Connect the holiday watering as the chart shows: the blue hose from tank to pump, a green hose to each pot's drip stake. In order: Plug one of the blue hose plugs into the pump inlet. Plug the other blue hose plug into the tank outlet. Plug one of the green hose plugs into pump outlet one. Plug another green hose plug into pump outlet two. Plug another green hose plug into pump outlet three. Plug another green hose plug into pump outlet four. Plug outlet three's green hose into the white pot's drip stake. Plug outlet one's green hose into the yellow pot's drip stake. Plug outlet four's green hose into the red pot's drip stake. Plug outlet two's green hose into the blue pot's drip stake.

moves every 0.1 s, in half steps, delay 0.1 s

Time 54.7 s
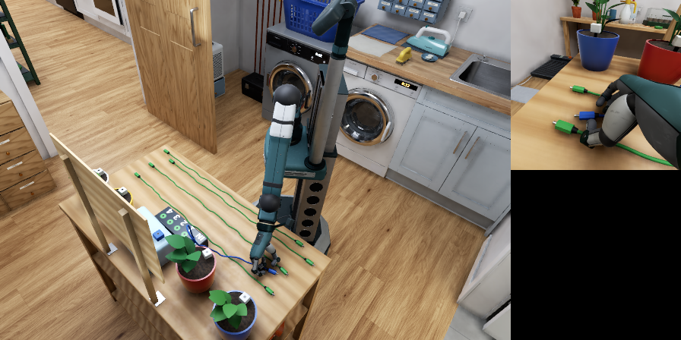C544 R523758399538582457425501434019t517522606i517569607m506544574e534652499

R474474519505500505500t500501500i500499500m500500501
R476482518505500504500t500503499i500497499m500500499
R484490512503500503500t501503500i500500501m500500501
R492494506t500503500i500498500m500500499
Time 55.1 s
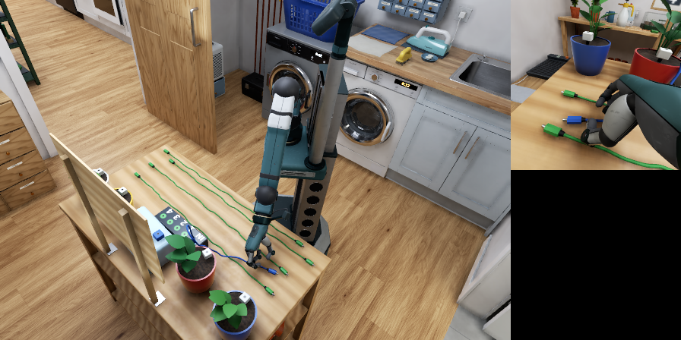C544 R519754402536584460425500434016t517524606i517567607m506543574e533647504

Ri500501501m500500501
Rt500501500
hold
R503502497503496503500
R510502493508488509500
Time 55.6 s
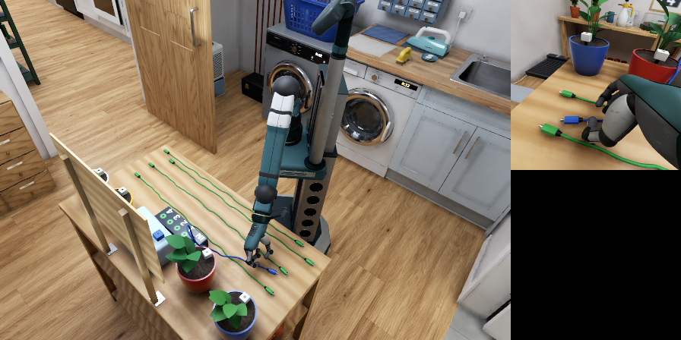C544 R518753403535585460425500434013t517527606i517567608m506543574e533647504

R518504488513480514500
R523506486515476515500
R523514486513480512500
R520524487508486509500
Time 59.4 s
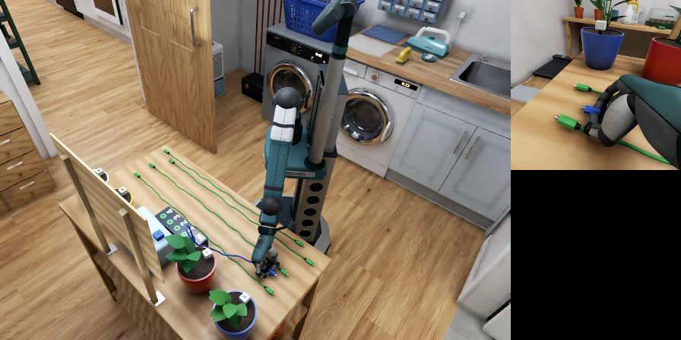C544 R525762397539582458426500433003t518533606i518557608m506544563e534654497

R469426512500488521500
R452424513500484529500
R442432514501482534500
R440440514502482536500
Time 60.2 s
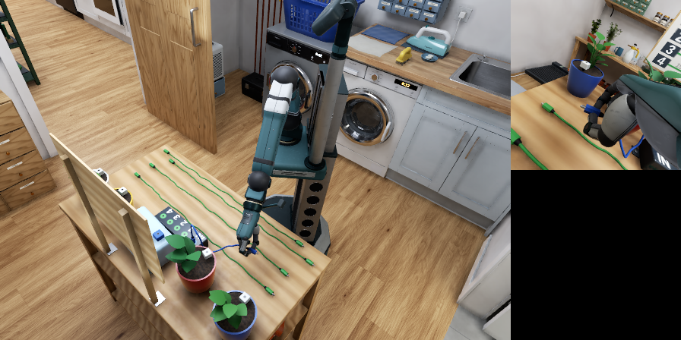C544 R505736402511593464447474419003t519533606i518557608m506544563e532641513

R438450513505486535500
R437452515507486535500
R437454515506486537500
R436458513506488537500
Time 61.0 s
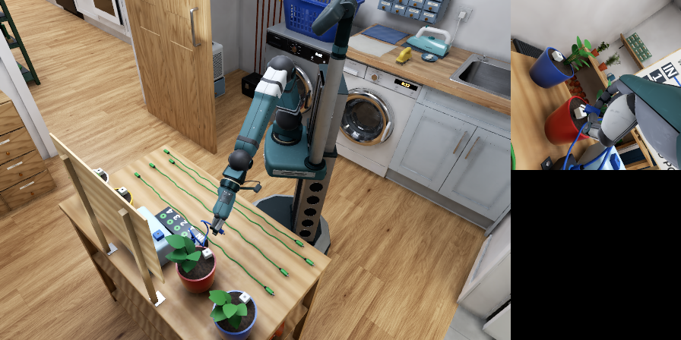C544 R477717408467590470483463409003t519533606i518557608m506544563e528637521

R430482513510490536500
R428488513510492536500
R425492514512492537500
R426498512512492537500
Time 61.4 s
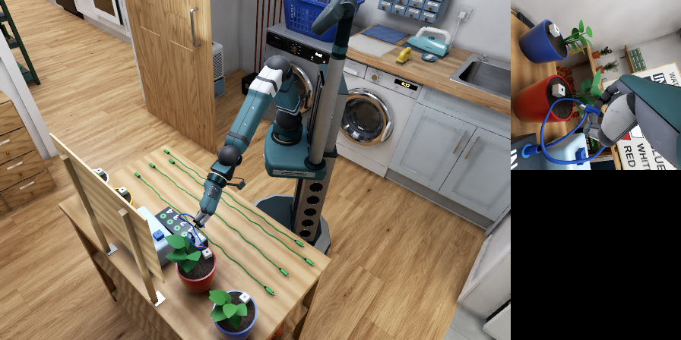C544 R462713411446580473499468405003t519533606i518557608m506544563e525637521

R424504511513492535500
R421508513515494535500
R421510513515494535500
R424512510515494535500
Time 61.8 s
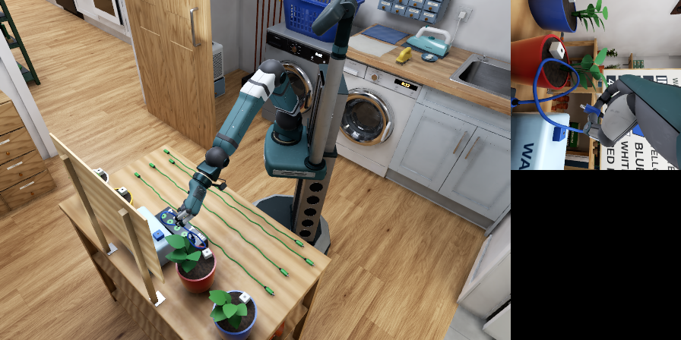C544 R445713413428566477512480403003t519533606i518557608m506544563e519641519

R434520504513494533500
R447530497513494529500
R465536490509494519500
R481536488506496514500
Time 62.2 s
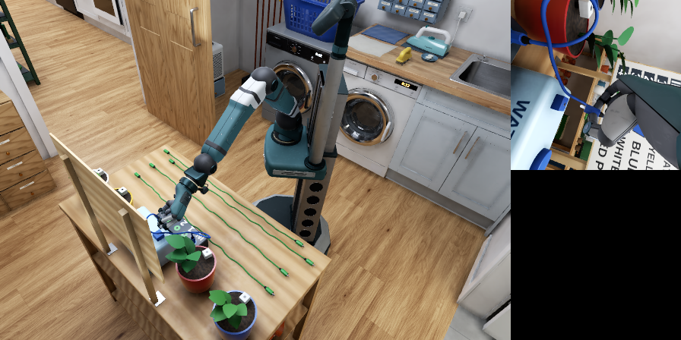C544 R432715414417551479519492402003t519533606i518557608m506544563e513646515

R491522493
hold
R500500500
hold
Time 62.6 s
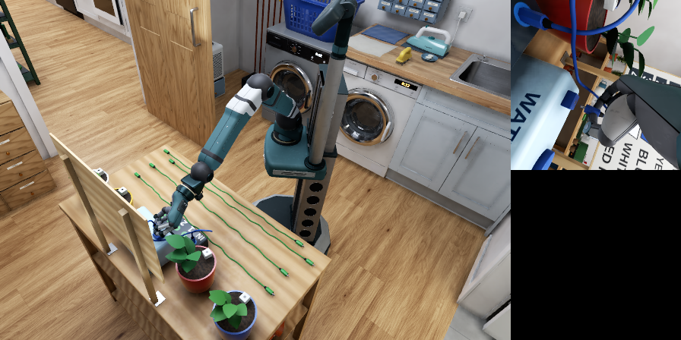C544 R428721412413545479522498403003t519533606i518557608m506544563e511649512

hold
R502506501498500501500
R502512499495500505500
R502514499
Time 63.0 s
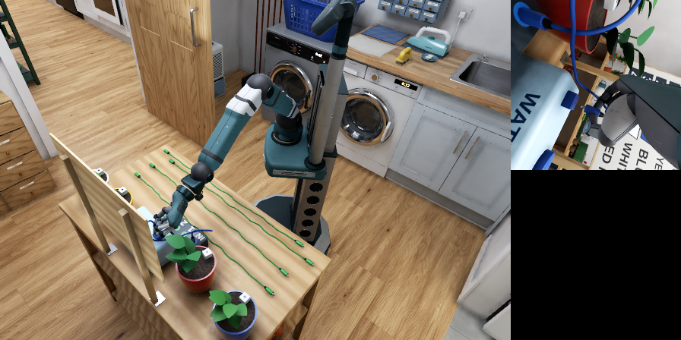C544 R428722412413544479522497403003t519533606i518557608m506544563e510650512

R500510500
R500508500
R500506500
R500506500
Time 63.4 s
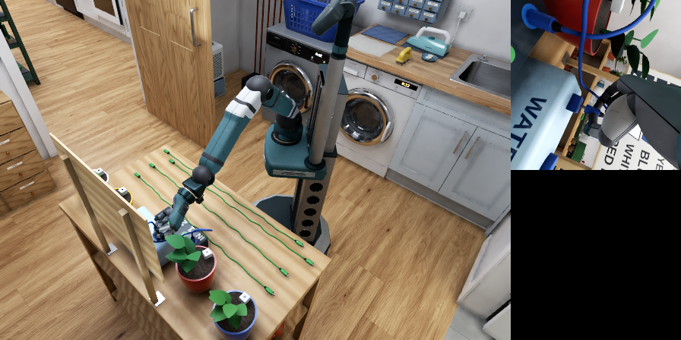C544 R428724412412542478523496403003t519533606i518557608m506544563e510651511

hold
hold
R501504502498500499500t500511494i502488494
R501506504494502498500t501518490i504482489
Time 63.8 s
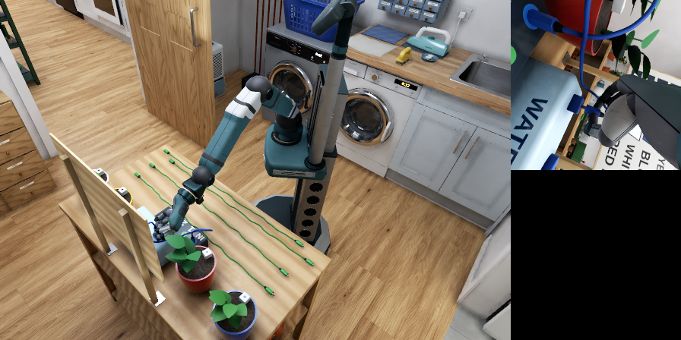C544 R428724412412542478523495403002t518533606i518557608m506544563e510651510

R499508502492502498500t502522486i505479485
R499510502492502500500i505479485
R499512502494502500500t503523486i505479485
R499516502494502498500
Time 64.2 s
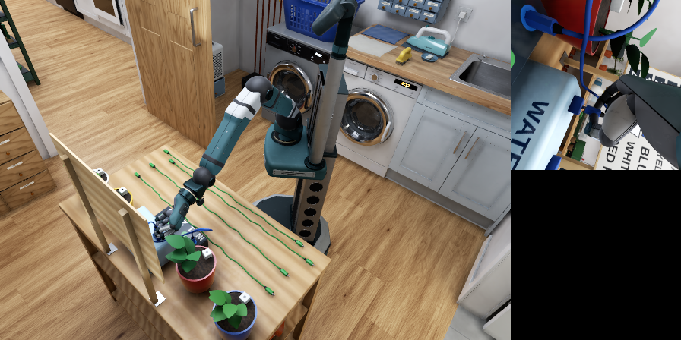C544 R428725412412542476521490403002t517534606i519557607m506544563e509651510

R499518502494502498500m500501499
R499520502494502498500
R499522502496502499500
R499524502
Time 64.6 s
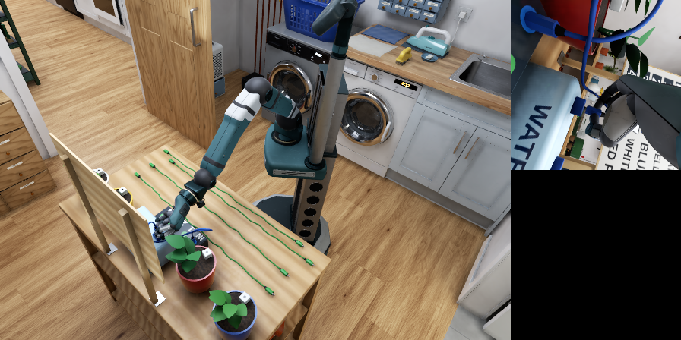C544 R428725412412541475520485403002t516534606i518557608m506545563e509652510

R499524502
R498520501
hold
hold
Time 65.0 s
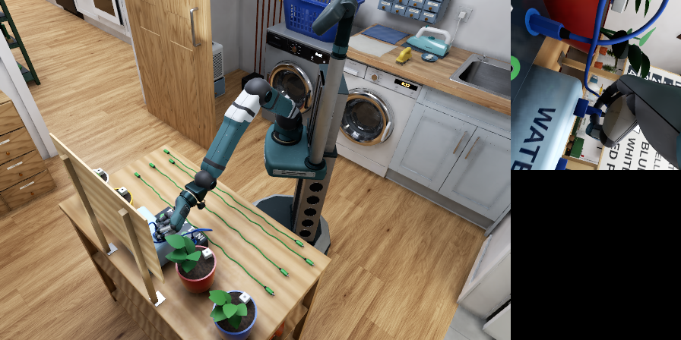C544 R429727412412541475520484403002t515534606i519557607m506545562e509653509

R500508500
R500496500500500500500
R500494500
hold
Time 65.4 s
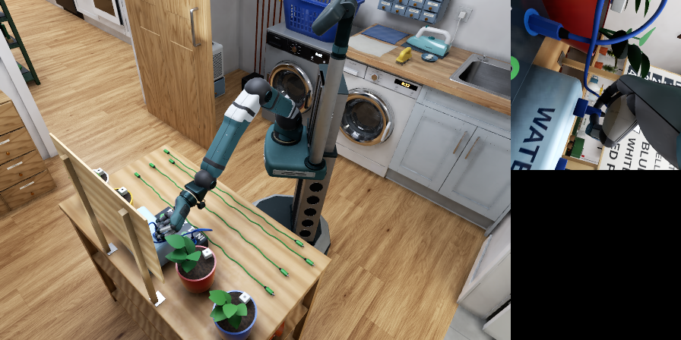C544 R429726412412541475520484403002t516534607i519557607m506545562e509652509

hold
R500500500t502512493i502488494
R500502500t499500500i500499500
R499504502t499498500i499502500
R499506502t499495501i498503500
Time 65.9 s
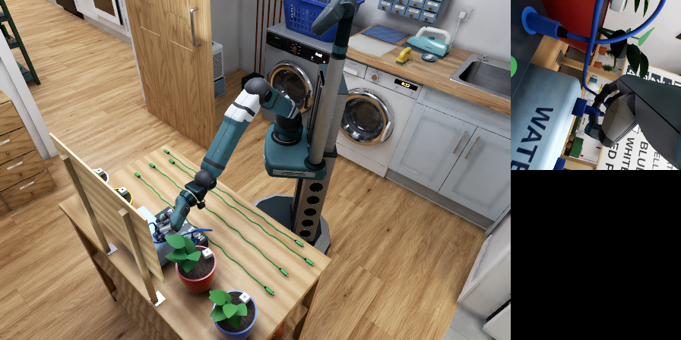C544 R429726412412540475520483403003t517533607i521557608m506545562e509652509

Rt499491500i498510499m500499503
R500502500t501490500i498510499m500499506
Rt501497499i498507499
Rt501501499i499502500m500500506
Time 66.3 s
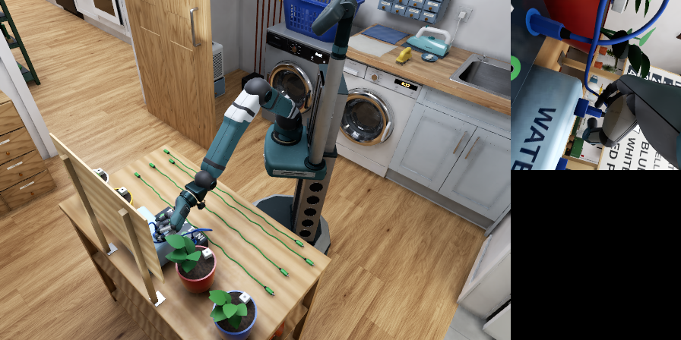C544 R429727412412541475520484403016t516525607i518566608m506544565e509652509

Ri500499500m500500506
Rm500499505
R504498501i500500501
R523488507501498498500t500503499i500498499
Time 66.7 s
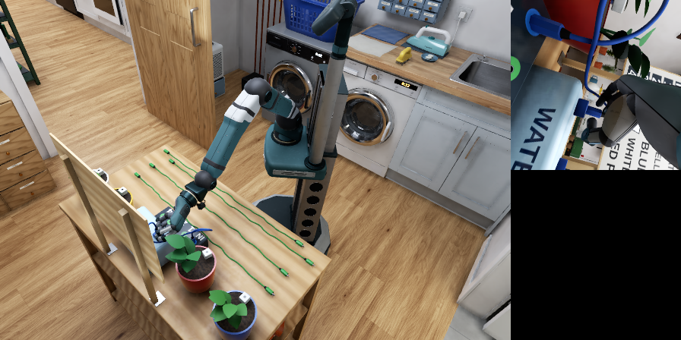C544 R429727412412541475520484403015t517526606i517568607m506544573e509652509

R543474518501496498500t501500500i500499500m500500501
R551458540501498496500t500503499i500497499m500500499
R545454561502502492500t500500501i500500501m500500501
R521460581505506489500
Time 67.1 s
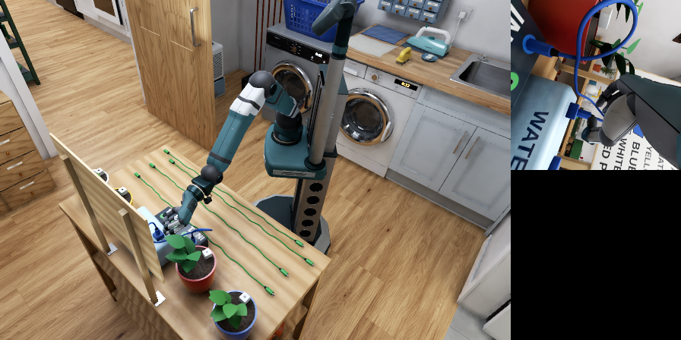C544 R436722416413542474521484404013t517527606i517567607m506543574e514646514

R495466596505512489500
R483472603506516487500t500499500
R480474605504518487500
R478478606504518487500
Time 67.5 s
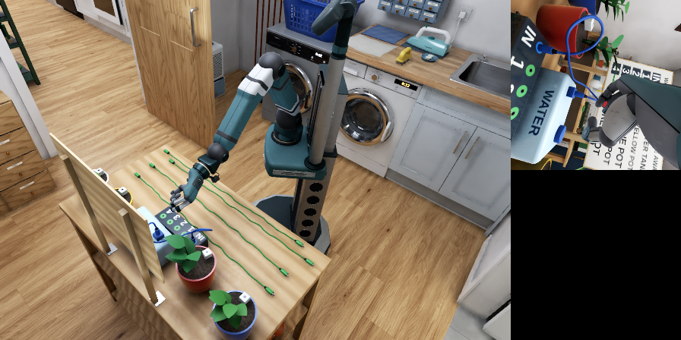C544 R438715432415548480515485402013t517527607i517567608m506543575e521636528

R478484606506520487500
R477488608506520487500
R477492610504522487500
R477496610504522487500
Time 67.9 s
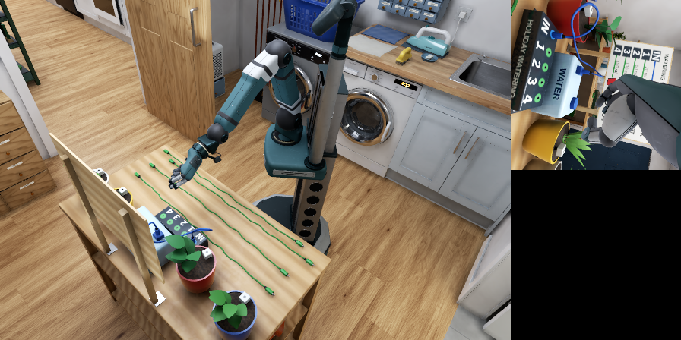C544 R435711457419558494499487401013t517527607i517567608m506543575e527630540

R477500610502524486500
R475508607502524486500
R475518607502524486500
R476532605502524486500
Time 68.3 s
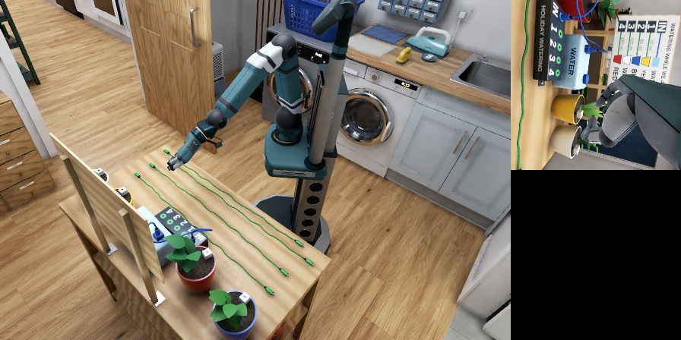C544 R432711477424565505484489402013t517527607i517567608m506543575e532628549

R477542602502524486500
R479554596502524486500
R480562592502524486500
R481568586499524487500
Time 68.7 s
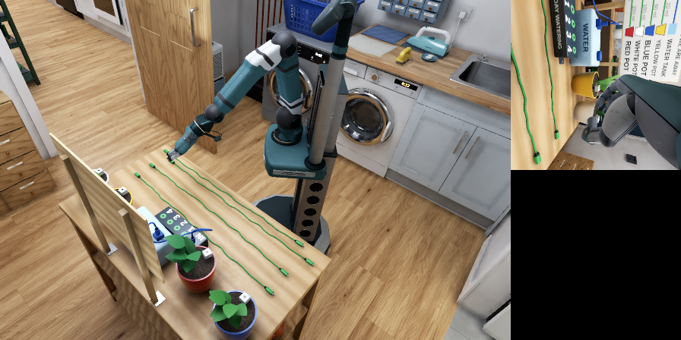C544 R428721500434573520464493407013t517527607i517567608m506543575e531628551

R481572582499522487500
R482574578499522487500
R483574574499520487500
R484572564501518490500
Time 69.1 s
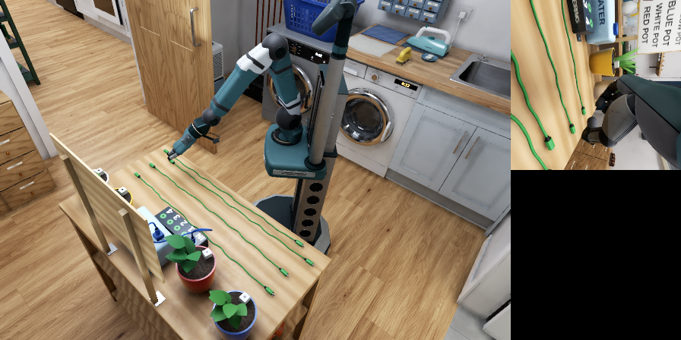C544 R424736517446579529449497414013t517527607i517567608m506543575e522630550

R482564549500514494500
R482552534499510496500
R486538521501506498500
R491520510
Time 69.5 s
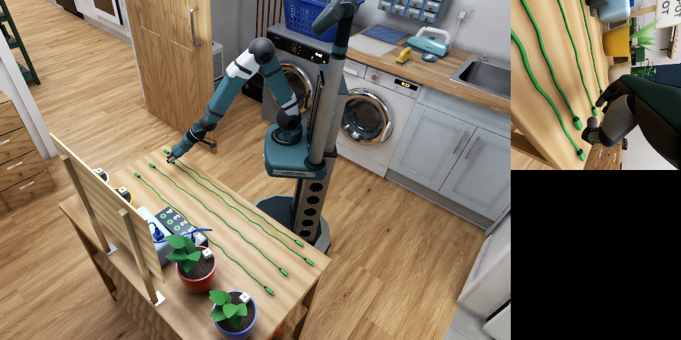C544 R421750528454582534440500420013t517527607i517567608m506543575e511634549

R496506505500502500500
hold
hold
R495512505
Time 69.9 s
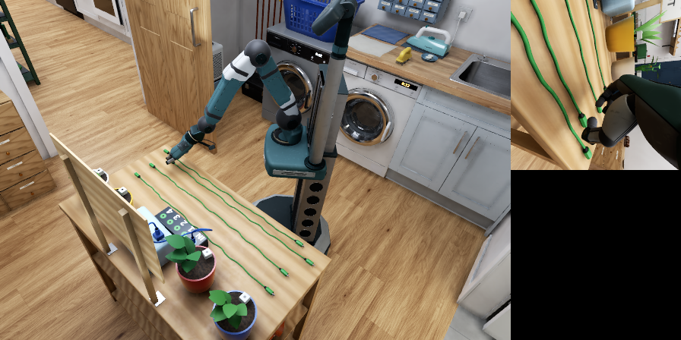C544 R420752529455582535439500421013t517527607i517567608m506543575e508635549

R489524509500502500500
R486528513500504500500
R486526513
R488522511500502500500
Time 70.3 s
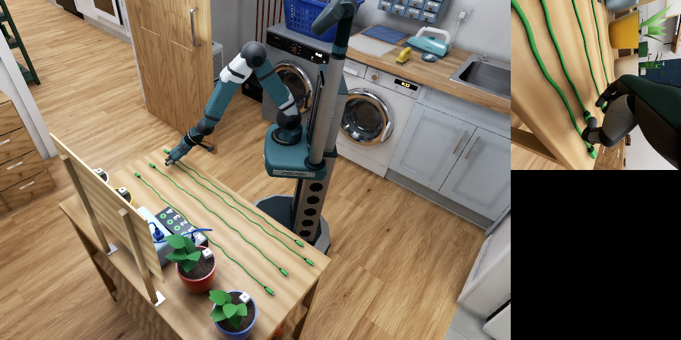C544 R419756530455582536438500422013t517527607i517567608m506543575e504637548

R489520509500502500500t501505500i501495500
R491514508500502500500
R495508505i500495500
R498504501i500495500
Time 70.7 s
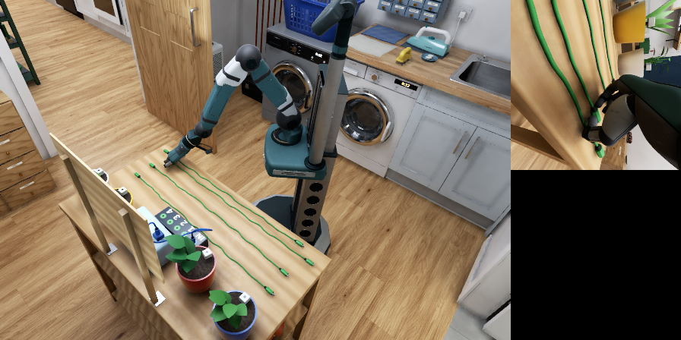C544 R416761533456582537436500423008t518530607i518563608m506543575e500640548

Rt500502500i501495500
Rt500502500i501495500
Rt500502500i500497500
R502500501t500503498i500497498m500500499
